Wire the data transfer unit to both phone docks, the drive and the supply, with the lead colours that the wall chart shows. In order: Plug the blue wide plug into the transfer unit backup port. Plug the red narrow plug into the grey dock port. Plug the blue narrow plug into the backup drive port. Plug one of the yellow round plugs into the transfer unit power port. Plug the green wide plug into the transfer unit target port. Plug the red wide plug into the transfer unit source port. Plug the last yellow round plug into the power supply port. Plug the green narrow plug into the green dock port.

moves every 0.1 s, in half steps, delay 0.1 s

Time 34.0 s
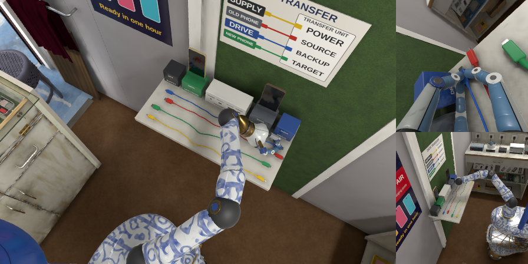C566 R578767359580559486442581510007t500496646i514504645m485505646e521720288

R503488498
R502470499
R500454500
R500456500
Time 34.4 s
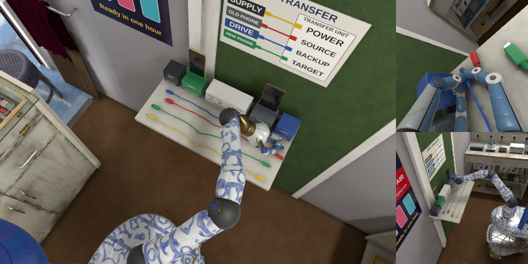C566 R578764359579559486442581510005t500500644i514505645m486505646e521719287

R500478500
Rt500505497i488496494
hold
hold
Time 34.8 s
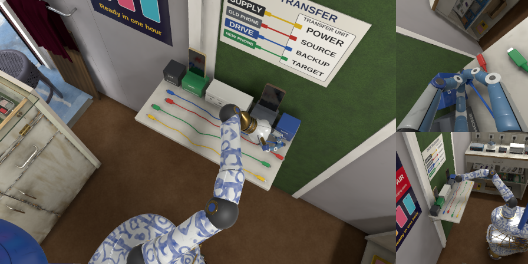C566 R578759359580559486442581510003t500502643i513504644m487504645e519717287

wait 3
R500498500t500502499i491498496m510498495
Rt500496503i498503501m502502500
R500498500t500497502
Ri498502500
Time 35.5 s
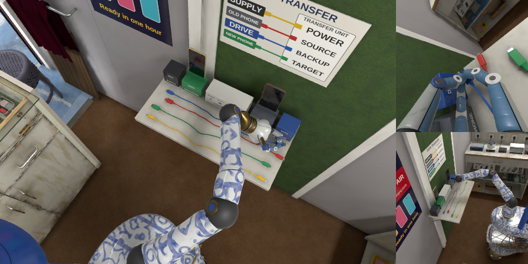C566 R578759359580559486442581510003t500501644i513505645m487505645e519717287

Ri498500499m503500499
Rt500496502i500501501m501501501
Ri498500501m503500501
Rt500487502i499500501m501501501
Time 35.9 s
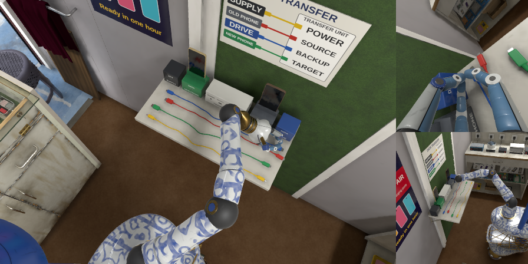C566 R578759359580559486442581510004t500498645i513507646m487506646e519717287

R492500498502502499500t500484501i504503500m496503500
R483502497502504499500t500484500i507505500m492505500
R473502496500508500500t500490500
R467504493498510501500
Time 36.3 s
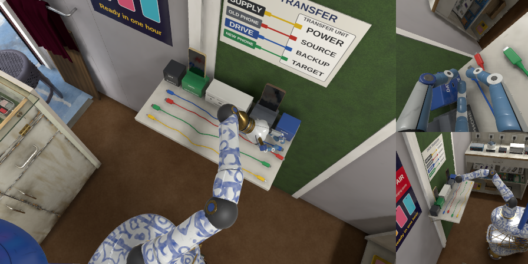C566 R576759359580558485443581512022t500481646i516510646m484509646e519716287

R467504493500510500500i502501500
R472502494500508500500
R481502496
R487502499500504500500
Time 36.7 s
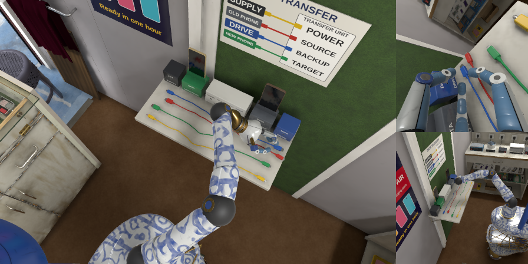C566 R569759357579558480444581515028t500478646i519511646m481511647e517715289

hold
R497500499
hold
hold
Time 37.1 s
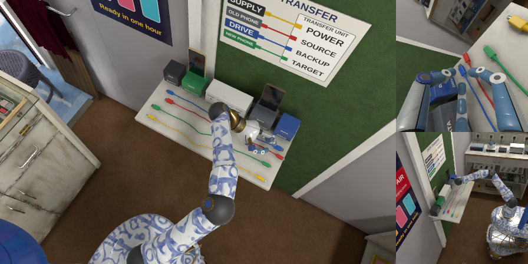C566 R568760357578558479444581516028t500478646i519511646m481511647e517715289

R519502504499502503500
R537504509499506503500
R540510509500506500500
R532514508
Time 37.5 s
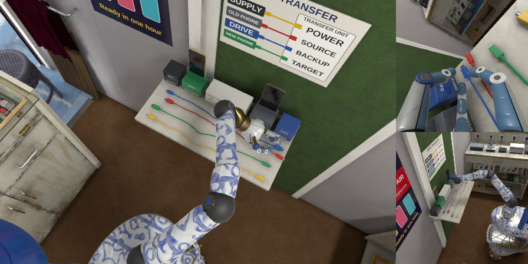C566 R572760358577559477443580517028t500478646i519511646m481511647e517717291

R523518502
R518522498500500500500
R509520496
R503516498
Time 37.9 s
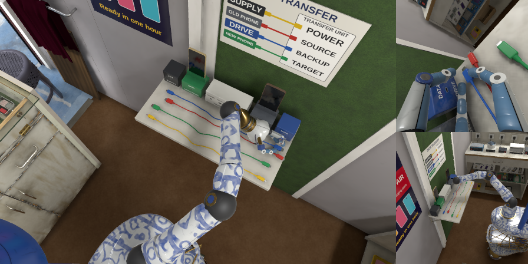C566 R578765358577559475444581518028t500478646i519511646m481511647e519721293

R500508500
R500504500
Ri500501501
Rm500501500
Rt500502500i498501501m503500500
R500502500t500505500i496499500m504498500
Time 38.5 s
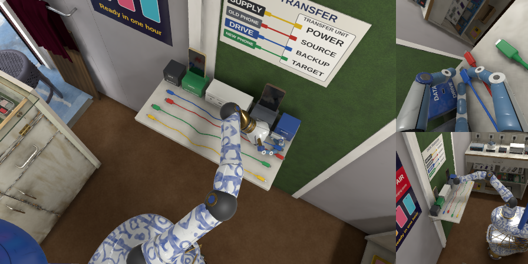C566 R578766358577559476444581518027t500478646i519510646m481510646e519721293

R500504500i495499500m504498500
R500504500t500505500i495499500m504498500
R500504500t500505500i495499500m504498500
R500506500t500505500i500502500m500501500
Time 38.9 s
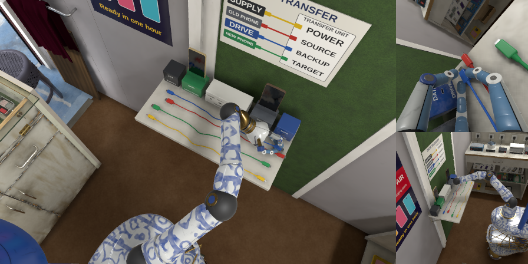C566 R578766358577559476444581518019t500483646i516507647m484508647e519722293

R501506497t500505500
Rt500505500
R501506497t500505500
Rt500505500
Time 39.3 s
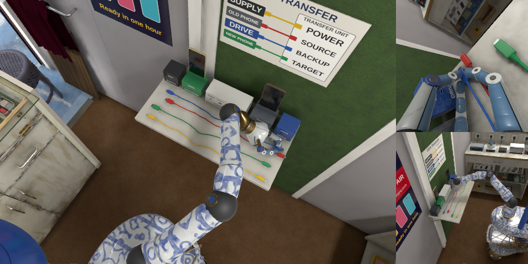C566 R577767358577559476444581518013t500490647i515505646m483506646e519721293

Rt500505500
Rt500505500
Rt500501500i500503501m502503501
Rt500505497i494500498m508499498
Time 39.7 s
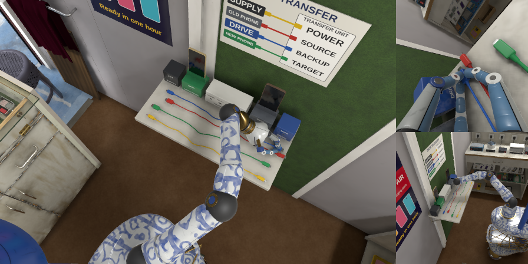C566 R577767358577559476444581518009t500495647i514505645m483506646e520721292

Rt500510494i488496495m514496494
Rt500512493i485495493m517494492
hold
hold
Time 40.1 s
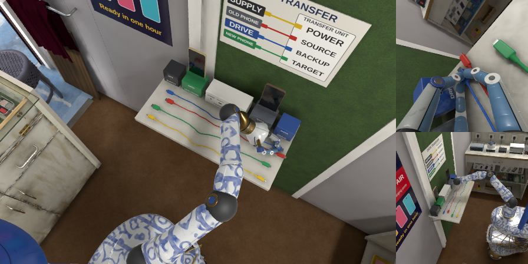C566 R577767358577559476444581518006t500497646i513504645m485505646e520721292

R502502499t500510494m515495492
R502498499t500502497i491499496m510498495
R503494501502500503500t500490500i500504500m502503499
R501490502503500508500t500482501i505507501m497506500
R501492502502500511500t500482502i506507501m496506501
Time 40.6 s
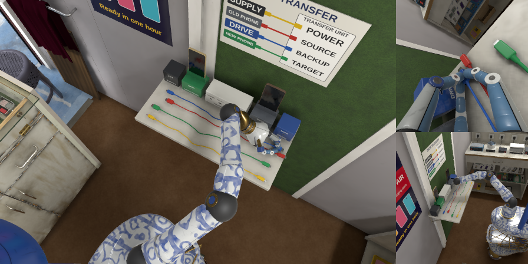C566 R578767358576560476443580518008t500495645i514504645m484505646e519721292

R501494502504500509500t500490501i505506501m496505501
R503498501i504504501m498502501
R502500499501500502500
R500506500m500499500
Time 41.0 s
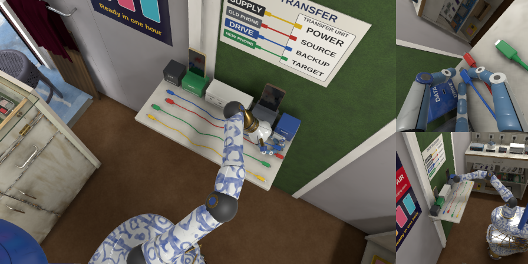C566 R578766358573565477438576520028t500478647i519511646m481512647e520721292

R500508500i502502501
hold
Rm501501500
hold
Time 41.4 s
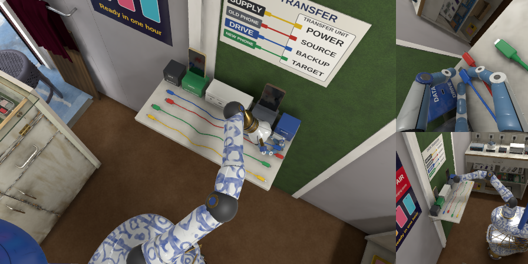C566 R578766358572565477438576520028t500478647i520510646m481510646e520721292

hold
Rt500505500i497500501m504499500
Ri496500500
R503506501t500505500i496499500m504499500
Rt500505500i495499500m504499500
Rt500505500m504499500
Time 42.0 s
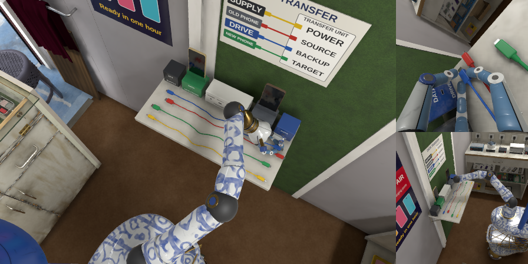C566 R578767358572565477438576520020t500483647i517508646m484508646e520722292

R502502499t500505500i500503500m500502500
Rt500505500m499502500
Rt500505500
R500502500t500505500
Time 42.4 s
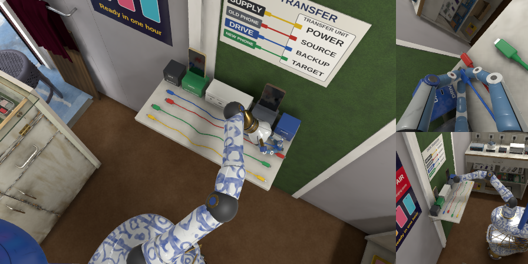C566 R578767358572565477438576520014t500489647i516507646m485507646e520722292

Rt500505500
Rt500505500
Rt500505500
Rt500502499i498501500m502500500
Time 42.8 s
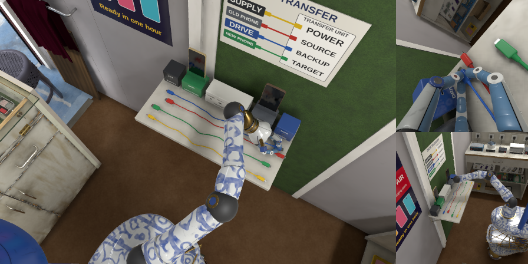C566 R578767358572565477438576520010t500495647i516507646m485507646e520722292

Rt500506496i493498497m508497497
hold
R500504500i492498497m509496496
R500506500t500506497i491497497m509496496
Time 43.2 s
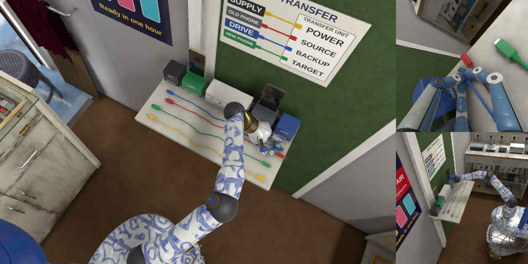C566 R578767358572565477438576520007t500498646i515506645m486507646e520722292

Rt500507496i490497496m510496495
R502506499t500508496i489497496m511495495
Rt500509495i488496495m512495494
Ri487496494m513495493
R500508500t500510494i486495493m514494492
hold
R502506499
R502506499
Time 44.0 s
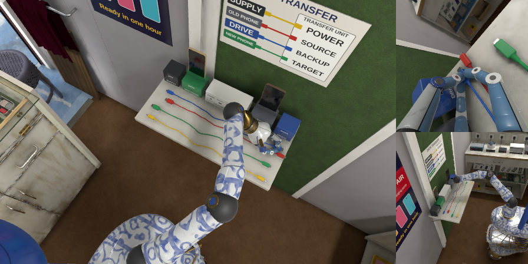C566 R578767358573565477438576520005t500498646i514505645m486505645e520722292

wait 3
R502500499
R502492499
R500482500
R500478500e498498501
R500484500e501502502
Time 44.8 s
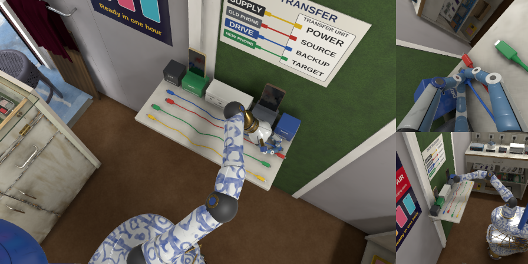C566 R578765358572565477438576520005t500499645i514505645m486506645e520721292

hold
hold
hold
R497496495500494500500
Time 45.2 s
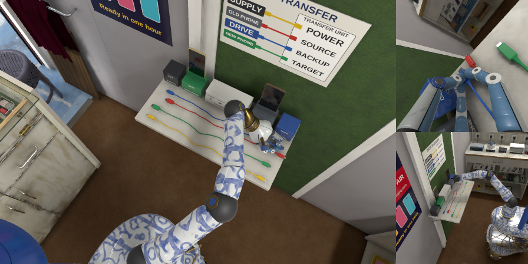C566 R578763358572565477438576520004t500500645i514505645m486506645e520721292

R491490489500484500500
R483480478500470500500
R475472469500460500500
R465464458500454500500
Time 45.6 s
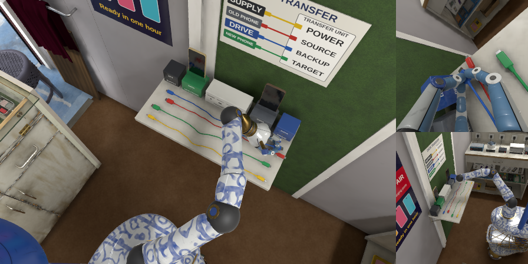C566 R575760355575565489436576510004t500500645i514505645m486506645e520716284

R458460451498454501500e484446379
R449454445498456501500e475452375
R442452445500460500500e468460380
R430456463501464497500e466472402
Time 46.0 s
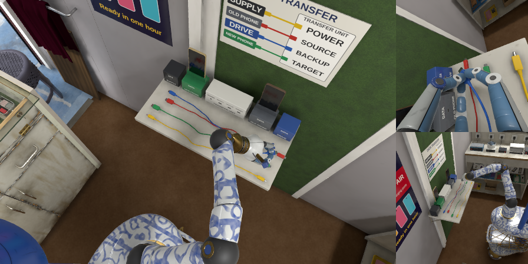C566 R567753347576564510437577491004t500500645i514505645m486506645e516705259

R430468492501466497500
R442494536501464497500
R461516567502462499500
R467528584502460499500
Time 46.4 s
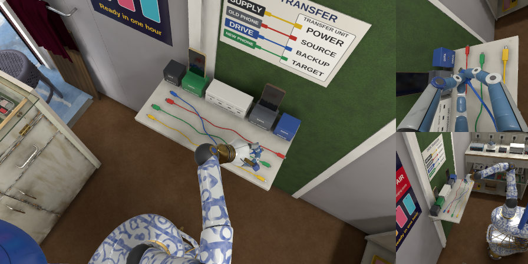C566 R552747348571561533445579473004t500500645i514505645m486506645e512701245

R470526585502460499500
R466526583502458499500
R462528580502458499500
R456526578503458501500e536538529
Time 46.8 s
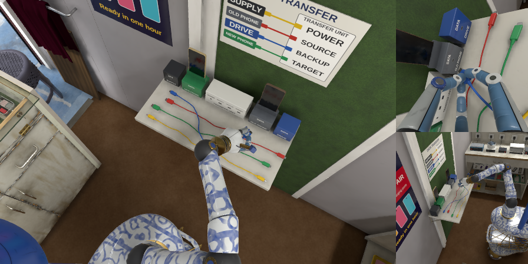C566 R545753366560561553455580459004t500500645i514505645m486506645e518706251

R449522575503458501500e536538529
R444518568503460501500e527534530
R440516561503462501500e520528530
R451512545503472501500e514522524
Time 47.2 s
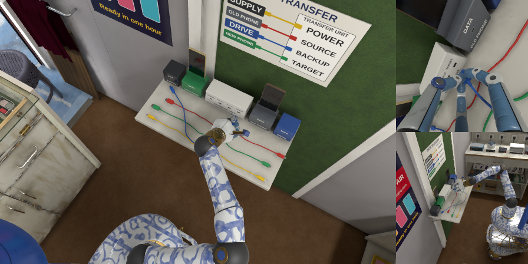C566 R534758381542560568469580449004t500500645i514505645m487506645e524713258

R468504528502482499500
R484502513
hold
hold
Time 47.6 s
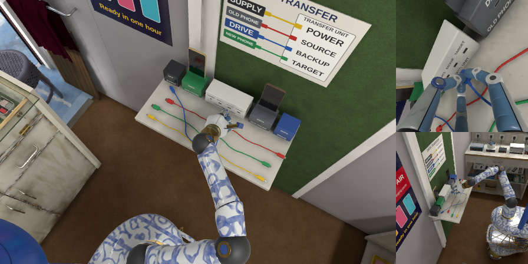C566 R528759386535560572475580446004t500500645i514505645m487506645e526715262

hold
R503498512503502501500
R506498523506504498500
R505500518503504498500
hold
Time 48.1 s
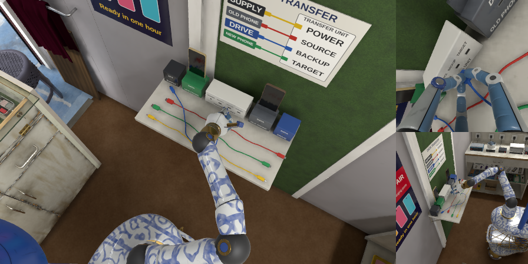C566 R528759389536558573475581448004t500500645i514505645m487506645e526716264

R500498500
hold
R501500502
R502500503
R504500507
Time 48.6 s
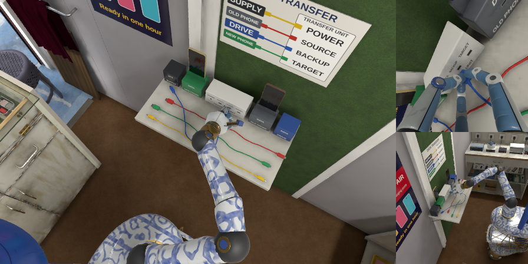C566 R528759390536558573474582448004t500500645i514505645m487506645e526716265

R506500508
R506500508
hold
hold
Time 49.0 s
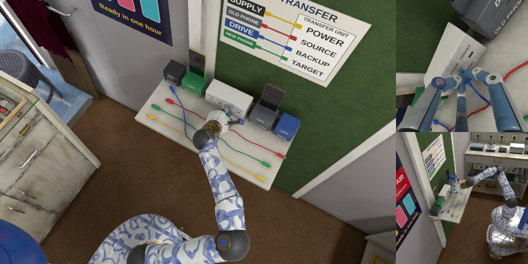C566 R529759391537558573474582448005t500500644i514506645m487507645e526716266

hold
R503500508i484494492m515492492
R504500509
R507502510
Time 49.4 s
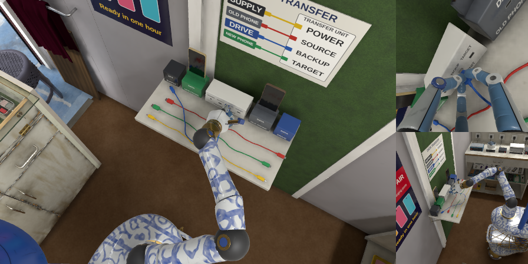C566 R529759391537558573474582448005t500501644i514506645m487507645e526716266

R505502511t500507496i487493492
hold
R501500504502500499500
Rt500505497
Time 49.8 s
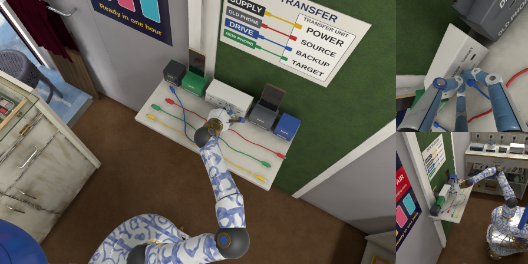C566 R530759393537558573474582448005t500504643i513505645m488505645e526716268

hold
R500500500
Ri487496493m513495493
Rt500498501i495500498m505500498
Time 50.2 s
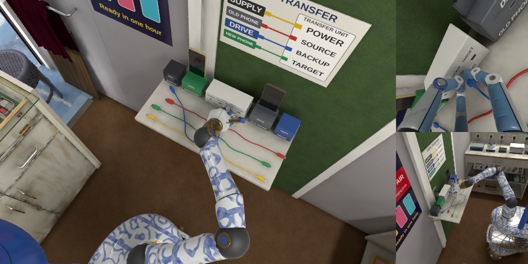C566 R530759393537557573475582449004t500504643i513504645m488504645e526717268

Rt500496502i499502500m502502500
Rm502501500
hold
Rt500494503i502503502m499502501
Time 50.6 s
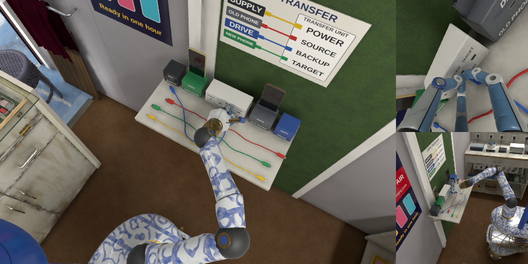C566 R530759393537557573475582449004t500502644i513506645m487506646e526717268

R500500500i498501502m503500501
Rt500485502i499501501m501501501
R499500498t500483501i503503500m496503500
R498500497t500483500i507504500m492505500
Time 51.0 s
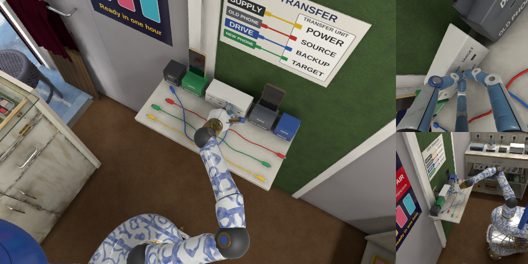C566 R530759393537557573475582449009t500491646i513507647m488507647e526717268

R499500496t500487501
R499498496t500489501
R496494491t500490502
R491490482t500491502
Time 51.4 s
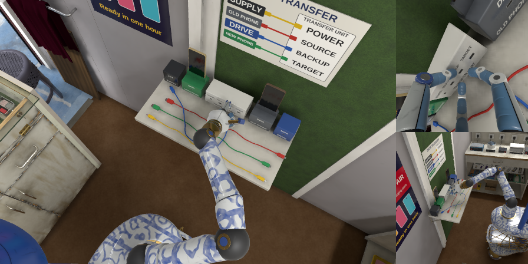C566 R530759392537557573475582449027t500480645i519511647m481511647e526716267

R483486468498500501500
R481486464497502502500t500502500
R487492477t500504500
Rt500504500
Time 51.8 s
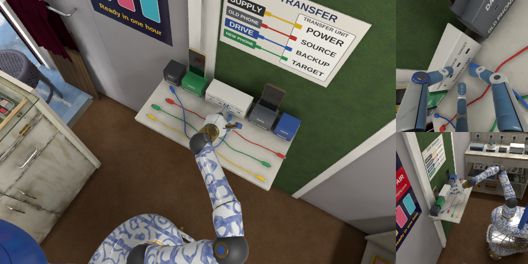C566 R527756385537558573474581448032t500473647i520511647m480511647e524713262

R500500500498500501500
R500500500t500501500
hold
R504502499500496500500t500502500i499500500
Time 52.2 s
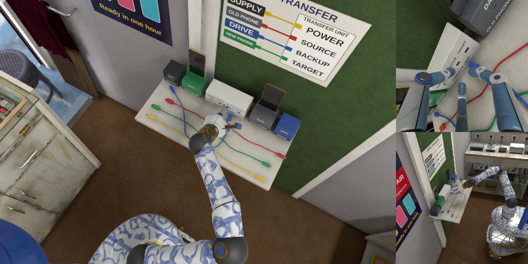C566 R526756385537559572473581448030t500476647i520511647m480511647e524713261

R516510499500482500500
R529518497500470500500
R533522499500466500500e541558471
R528520506500468500500
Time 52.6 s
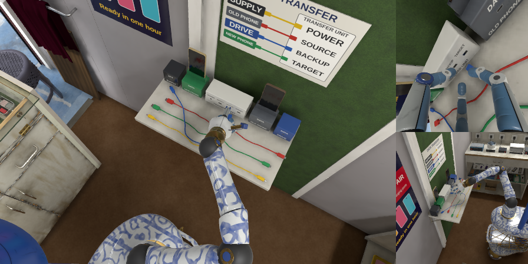C566 R530759385526559576481581444029t500478647i519511647m480511647e527717258

R517522511500478500500
R508524512500488500500
R502522511
R502518506
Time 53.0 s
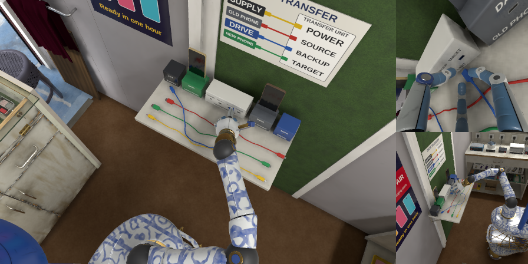C566 R533763387515559579489581442029t500478647i519511647m480511647e533726256

R499514503
R500512500
Ri500501500m500501500
hold
